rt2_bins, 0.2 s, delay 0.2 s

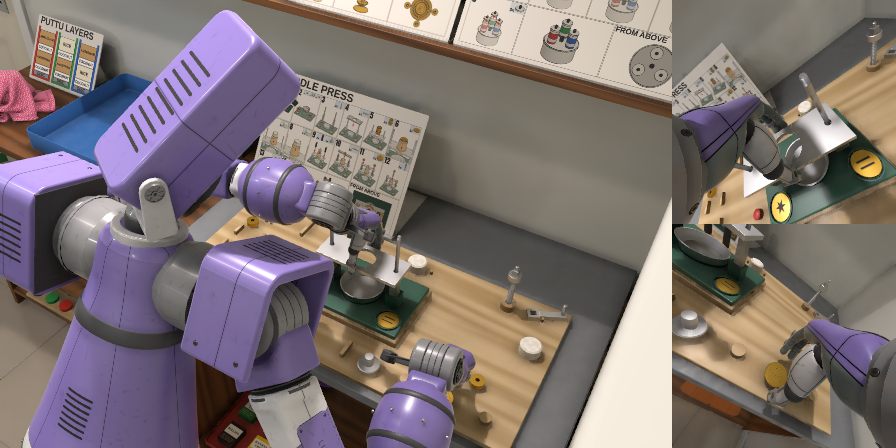R 337 -359 51, -1 0 -100, 100 0 -1, 63, tips 15 8 125, 23 86 125, 6 86 125, -10 40 66. L 488 -104 138, 0 0 -100, -100 1 0, 71, tips 15 -3 124, 24 -89 126, 7 -89 126, -11 -43 55. Base. Camera -414 -585 1100, 65 39 -65, 52 -85 1

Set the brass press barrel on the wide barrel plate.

0 128 128 128 128 128 128 87 128 128 128 128 128 128 128 128 128 128 128 128 124 136 167 128 128 128 50 128 128 128 128 128 128 128 128 128 128 129 132 128 128 128
